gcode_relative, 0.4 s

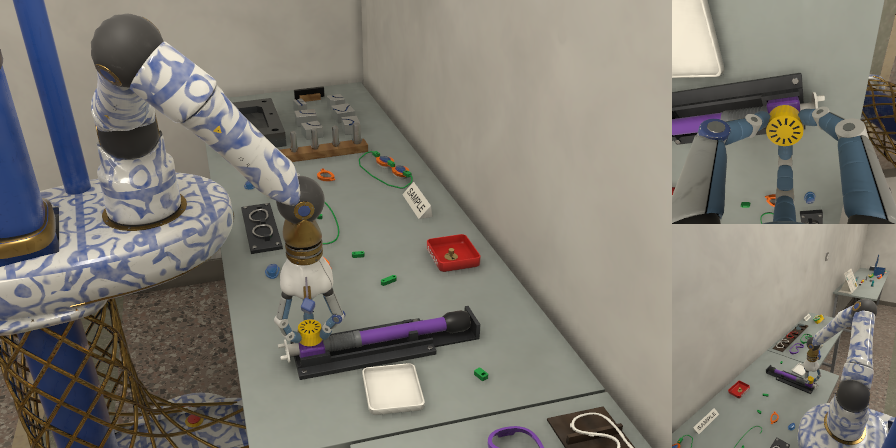R 284 -320 68, 0 1 -100, -70 71 1, 35, tips 0 -26 146, 25 13 146, -18 13 145. Base. Camera 48 -1231 819, 26 82 -50, 94 -33 -5

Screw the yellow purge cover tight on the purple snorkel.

G91 G1 X-3.7 Y-3.6 Z0.0 A-0.3 B0.0 C-6.5 S36.4
M100 (thumb) -1.0 -26.0 12.0
M100 (index) 31.7 21.5 19.7
M100 (middle) -25.7 16.2 16.0
